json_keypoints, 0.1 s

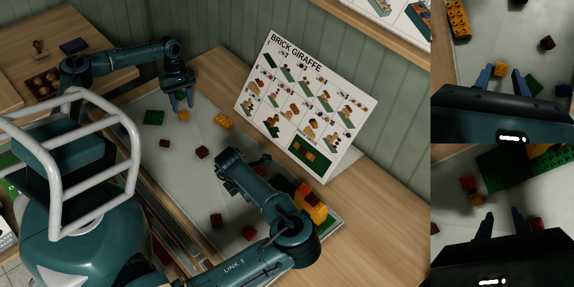R 467 14 71, 34 0 -94, -1 -100 0, 40. L 494 423 60, -5 -33 -94, -99 15 0, 43. Base. Camera -1 -532 1140, 35 54 -77, 83 -55 -1
{"right": {"points": [426.1, 13.6, 183.9, 466.9, 43.4, 71.0, 466.1, -16.3, 70.7]}, "left": {"points": [500.6, 462.5, 173.2, 462.9, 427.4, 60.3, 525.6, 417.8, 60.2]}, "base": [0.0, 0.0, 0.000]}

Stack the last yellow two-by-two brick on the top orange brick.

{"right": {"points": [426.0, 13.4, 184.1, 466.8, 43.2, 71.2, 466.1, -16.5, 71.0]}, "left": {"points": [500.2, 463.2, 170.6, 462.7, 428.4, 57.5, 525.4, 419.0, 57.4]}, "base": [-0.1, -0.1, 0.000]}
